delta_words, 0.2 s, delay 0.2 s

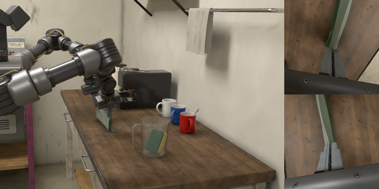R -144 481 1651, 3 87 49, 89 -25 39, 3. L -227 483 1838, 23 97 10, -89 25 -39, 3. Camera 575, 1 22 97, 100 -3 0

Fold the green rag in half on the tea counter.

R left 51 down 47 near 22 tipaway 2 tipright 5 open 1 L left 51 down 48 near 22 tipaway 2 tipright 5 close 3
